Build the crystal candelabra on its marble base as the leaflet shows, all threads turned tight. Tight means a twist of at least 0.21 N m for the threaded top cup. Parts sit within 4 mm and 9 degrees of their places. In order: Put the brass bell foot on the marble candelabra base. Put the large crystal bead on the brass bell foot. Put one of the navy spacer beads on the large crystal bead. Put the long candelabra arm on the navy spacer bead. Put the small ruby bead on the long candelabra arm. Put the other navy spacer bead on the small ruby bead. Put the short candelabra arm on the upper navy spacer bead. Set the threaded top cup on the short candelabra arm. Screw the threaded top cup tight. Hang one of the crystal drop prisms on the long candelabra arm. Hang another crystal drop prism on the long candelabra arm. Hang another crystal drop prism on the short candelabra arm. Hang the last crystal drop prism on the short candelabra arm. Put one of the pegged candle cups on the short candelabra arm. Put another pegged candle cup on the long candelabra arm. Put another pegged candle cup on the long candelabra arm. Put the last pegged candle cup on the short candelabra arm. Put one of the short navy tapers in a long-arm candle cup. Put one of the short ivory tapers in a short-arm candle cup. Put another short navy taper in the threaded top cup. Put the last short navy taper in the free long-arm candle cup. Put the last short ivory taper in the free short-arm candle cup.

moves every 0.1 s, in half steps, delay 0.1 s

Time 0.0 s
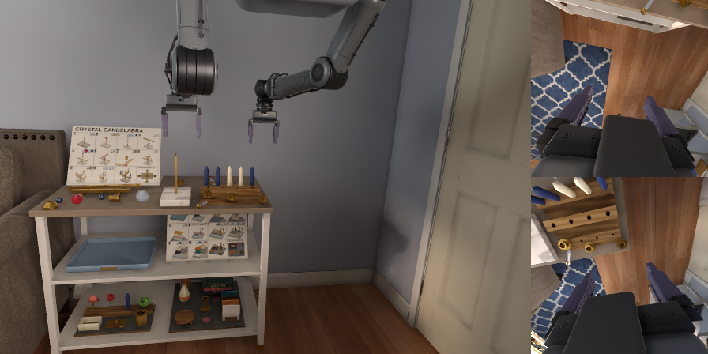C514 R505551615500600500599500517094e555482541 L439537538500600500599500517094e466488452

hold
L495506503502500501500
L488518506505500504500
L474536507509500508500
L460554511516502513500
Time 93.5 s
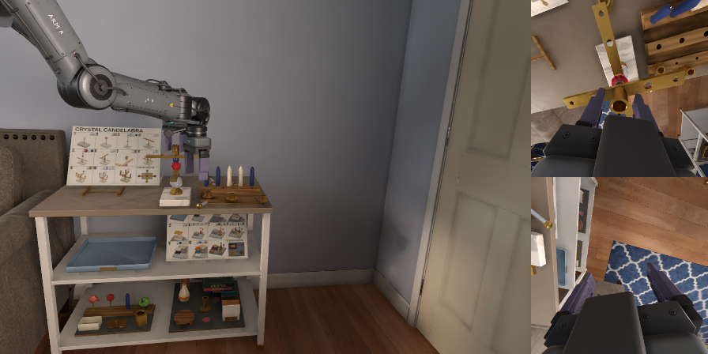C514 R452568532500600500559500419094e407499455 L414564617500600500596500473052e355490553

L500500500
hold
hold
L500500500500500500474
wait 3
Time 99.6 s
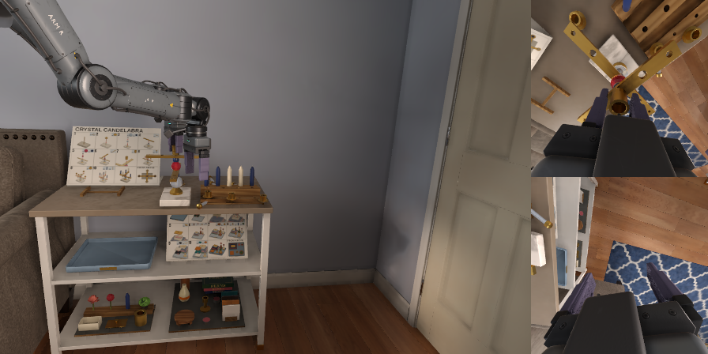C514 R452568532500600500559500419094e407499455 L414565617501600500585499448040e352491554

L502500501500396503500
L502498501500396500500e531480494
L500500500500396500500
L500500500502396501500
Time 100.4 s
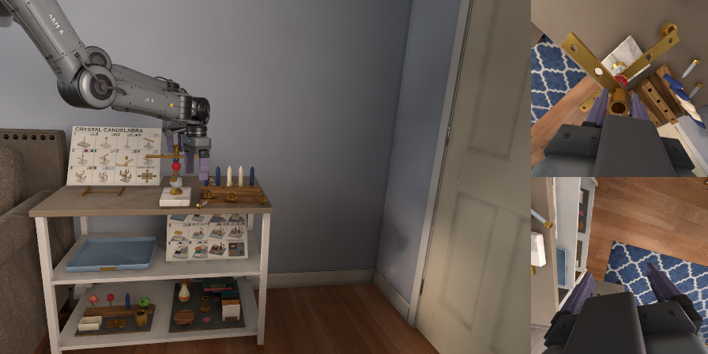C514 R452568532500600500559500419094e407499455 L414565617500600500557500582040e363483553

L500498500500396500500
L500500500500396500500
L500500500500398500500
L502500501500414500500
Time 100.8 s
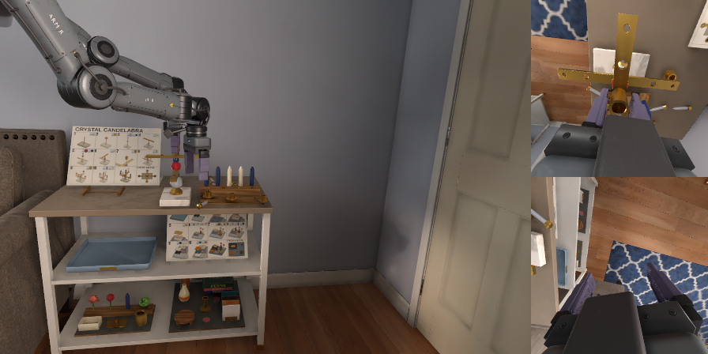C514 R452568532500600500559500419094e407499455 L414565617501600500481500598040e369475556

L500500500499434502500e505488507
L498500499499464502500
L500500500502488501500
hold
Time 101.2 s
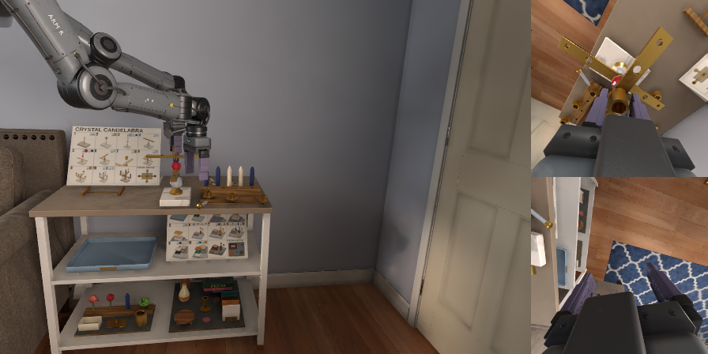C514 R452568532500600500559500419094e407499455 L414565617500600499444500583040e370472558

hold
L499500502500500500485
hold
L500500500
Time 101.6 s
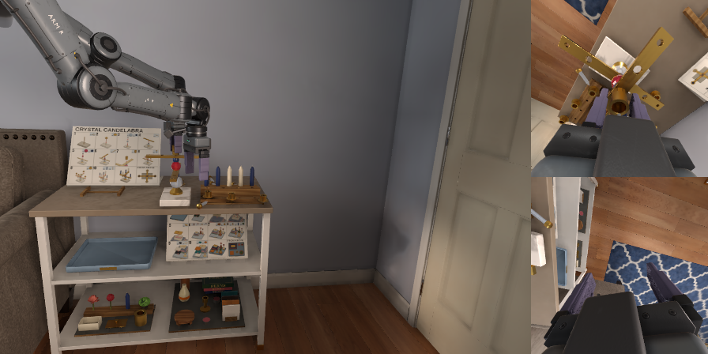C514 R452568532500600500559500419094e407499455 L414565618500600500443500582040e370472558

hold
hold
hold
L500500500500506500500
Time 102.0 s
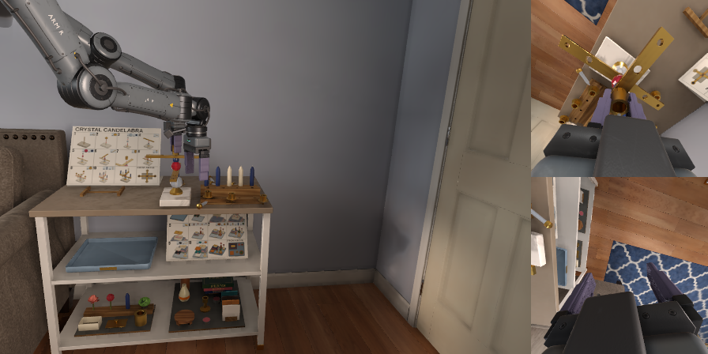C514 R452568532500600500559500419094e407499455 L414565617500600500443500582031e370472557

L500500500500528500500
L500500500500554500500
L499500502500578500500
L499500502500594500500
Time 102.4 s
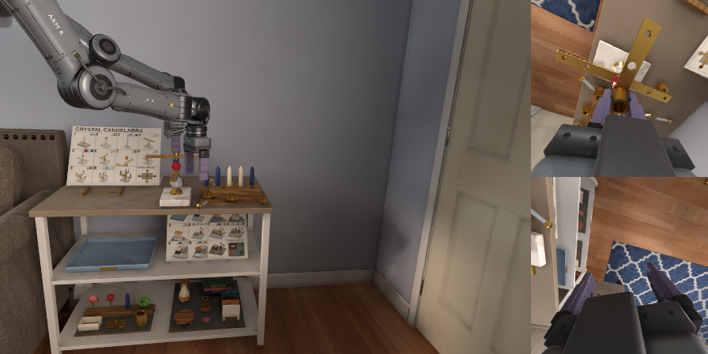C514 R452568532500600500559500419094e407499455 L414565617500600500478500598031e369475556

L499500502500602500500
L499500502500604500500
L499500502500604500500
L499500502500604500500
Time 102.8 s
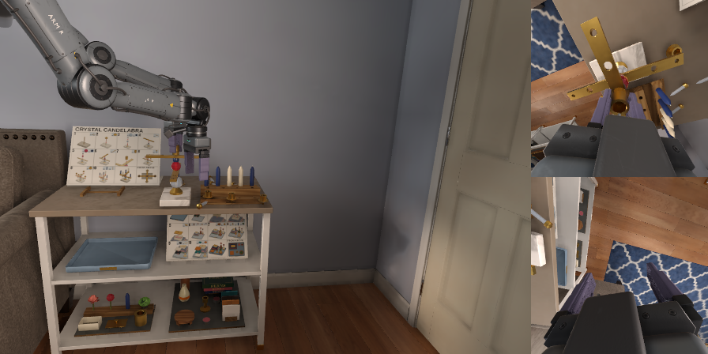C514 R452568532500600500559500419094e407499455 L414565617500600500553500585031e365481554

L499500502500606500500
L500500503501604498500
L500500503501604498500
L500500503500604500500
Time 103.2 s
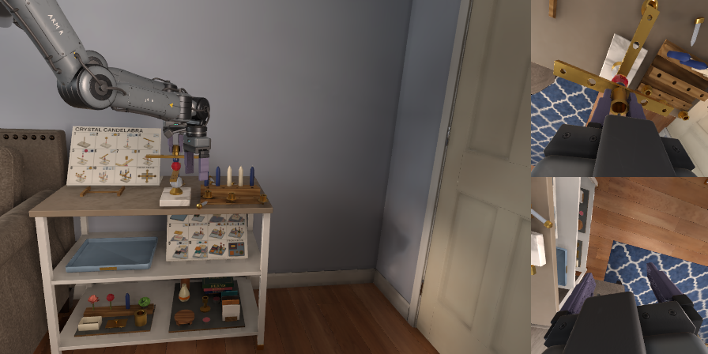C514 R452568532500600500559500419094e407499455 L414565617500600500598500521031e359487553

L500500503500604500500
L500500503500604500500
L500500503500604500500
L500500503500604500500
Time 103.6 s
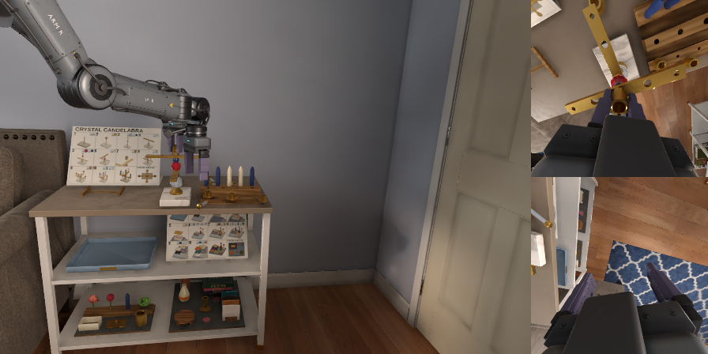C514 R452568532500600500559500419094e407499455 L414565617500600499583500445031e353491554

L500500503501604498500
L500500503501604498500
L500498503502604501500
L500498503502604501500
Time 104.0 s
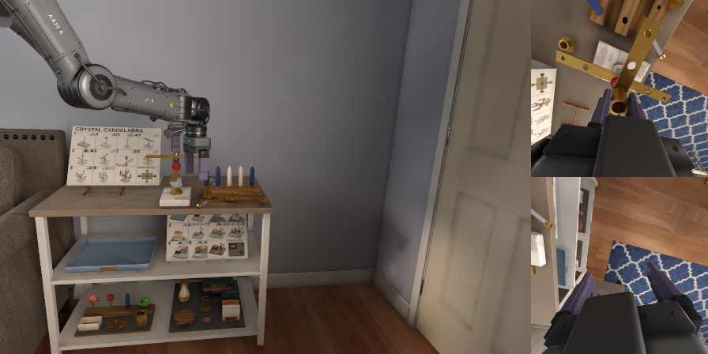C514 R452568532500600500559500419094e407499455 L414565617500600500518500402031e350491557

L502498501501604498500
L502498501501604498500
L502498501500604500500
L502498501500604500500
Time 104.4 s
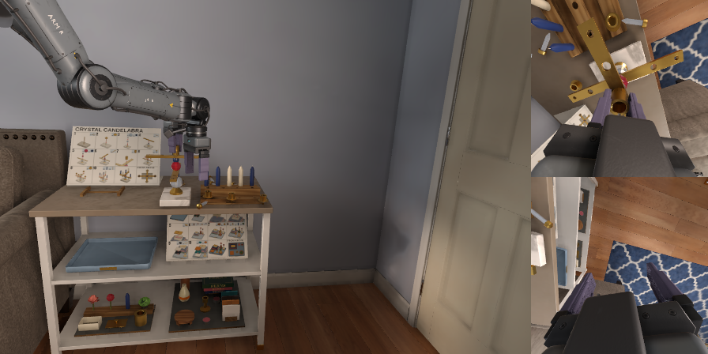C514 R452568532500600500559500419094e407499455 L414565617500600500451500413031e349489560

L502498501500604500500
L502498501500604500500
L502498501500604500500
L500498500500602500500
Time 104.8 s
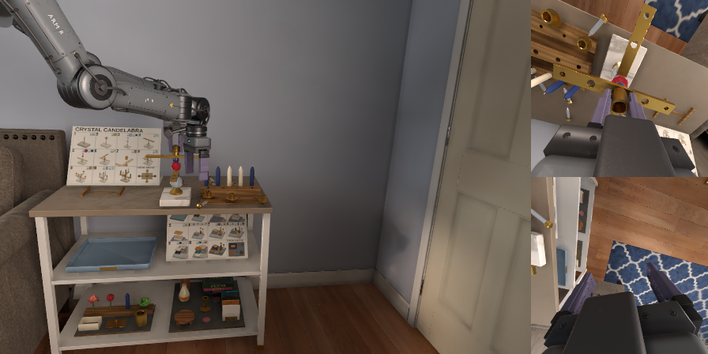C514 R452568532500600500559500419094e407499455 L414565617500600500401500485031e349482569

L500498500500602500500
L500498500500604500500
L500498500500604500500
L500498500500600500500
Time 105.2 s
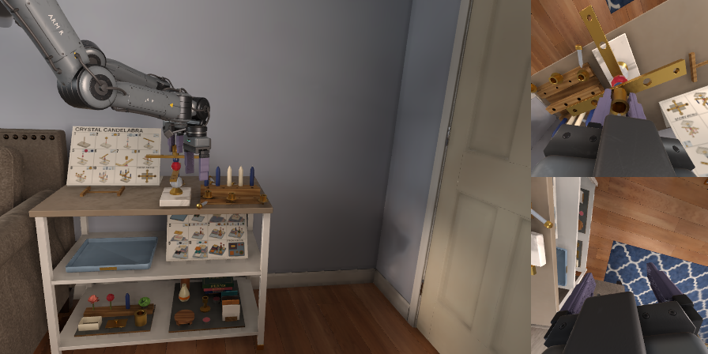C514 R452568532500600500559500419094e407499455 L414565617500600500414500552031e351476573

L500498500500586500500
L500498500500566500500
L499498502500538500500
hold
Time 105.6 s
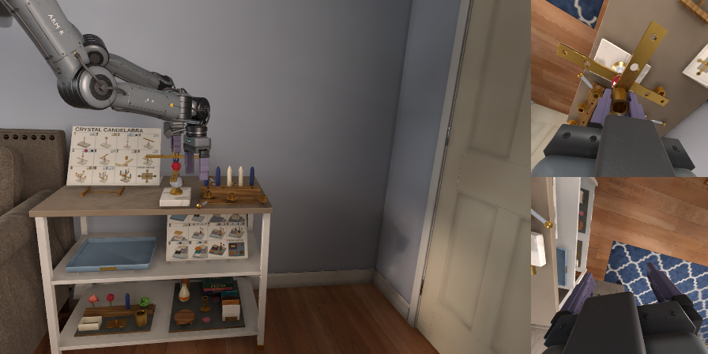C514 R452568532500600500559500419094e407499455 L414565617500600500457500590031e354472575

hold
hold
L499498502500498500510
hold
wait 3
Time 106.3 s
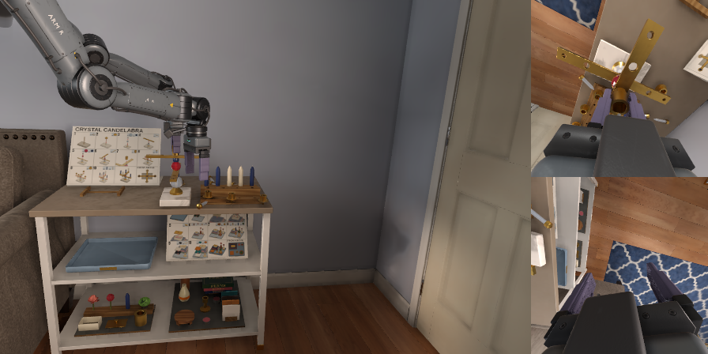C514 R452568532500600500559500419094e407499455 L414565617500600500459500591031e354471575

hold
L501500498500486500500e498508496
L501500498500460500500
L501502498500432500500
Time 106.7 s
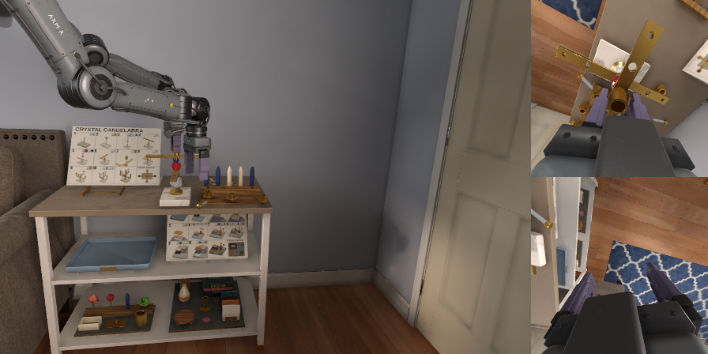C514 R452568532500600500559500419094e407499455 L414564618500600500455500589041e353472575

L500500500500410500500
L500500500500398500500
L500500500500394500500e488530483
L500502500500394500500
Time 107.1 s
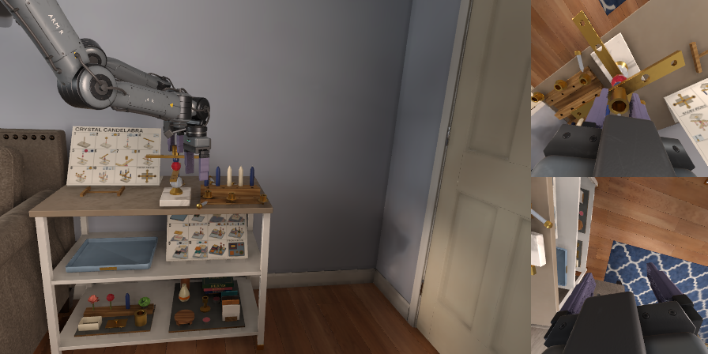C514 R452568532500600500559500419094e407499455 L414564618500600500411500545041e351476573

L498502499500394500500
L500500500500394500500
L501500498500394500500
L500500500500394500500
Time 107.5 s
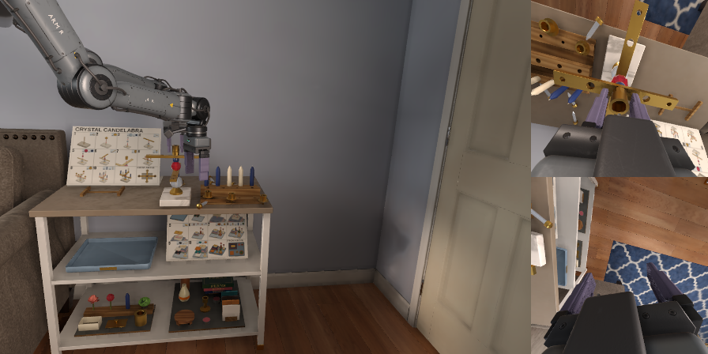C514 R452568532500600500559500419094e407499455 L414565617500600500410500456041e349484567

L500500500500396500500
L500500500500396500500
L500500500500394500500
L500500500500396500500
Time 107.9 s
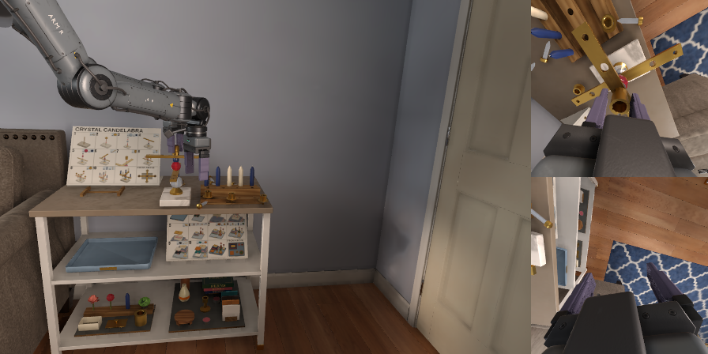C514 R452568532500600500559500419094e407499455 L414565617500600499470500405041e349489561

L503500500500396500500
L500500500502394501500
L500500500502396501500
L500500500500396500500
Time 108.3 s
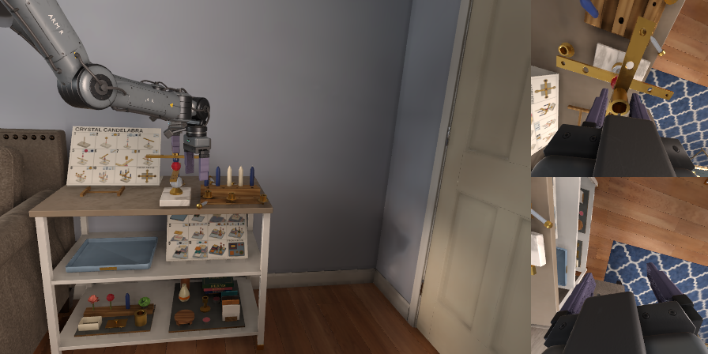C514 R452568532500600500559500419094e407499455 L414565617500600500549500413041e350491556

L500500500500394500500
L500500500500394500500
L500500500500396500500
L502498501499396502500e532480495
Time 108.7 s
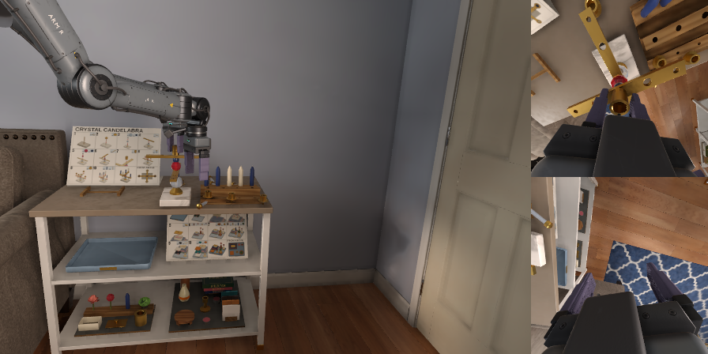C514 R452568532500600500559500419094e407499455 L414565617501600500597499475041e354490553

L502500501499396502500
L502500501502394501500
L498500499502394501500
L498500499499396502500
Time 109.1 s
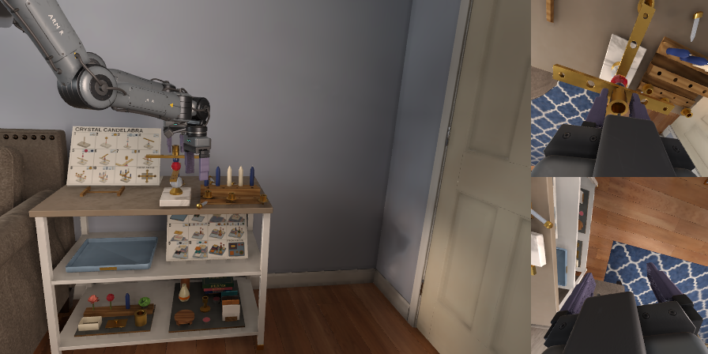C514 R452568532500600500559500419094e407499455 L414565617500600500585500553041e362485553

L500498500499396502500
L502498501500394500500
L500500500500394500500
L500500500499396502500
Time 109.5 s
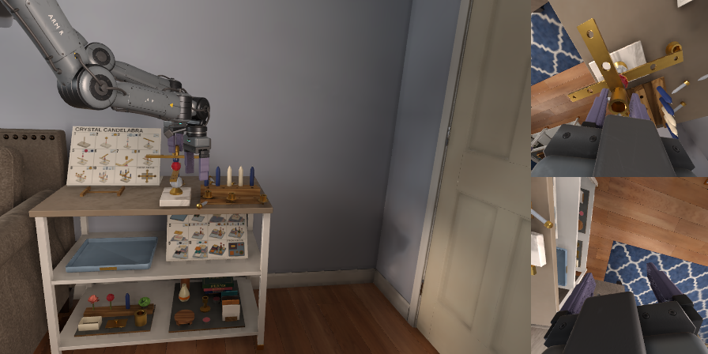C514 R452568532500600500559500419094e407499455 L414565617501600500520500598041e368477555

L500500500500396503500
L500498500502394501500
L500500500500394500500
L500500500500404500500
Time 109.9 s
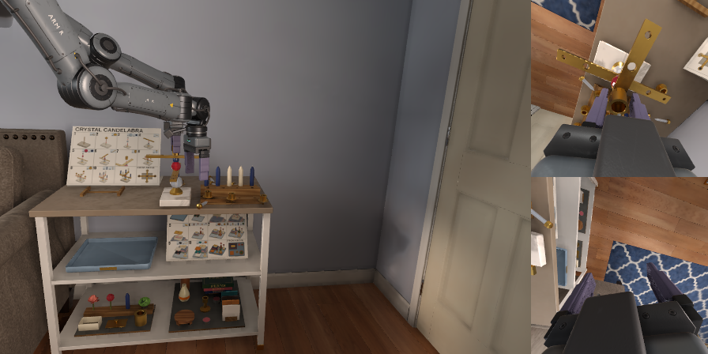C514 R452568532500600500559500419094e407499455 L414565617500600500443500582041e370471558

L500498503500422500500
L501500498500448500500
L500500500500476500500
hold
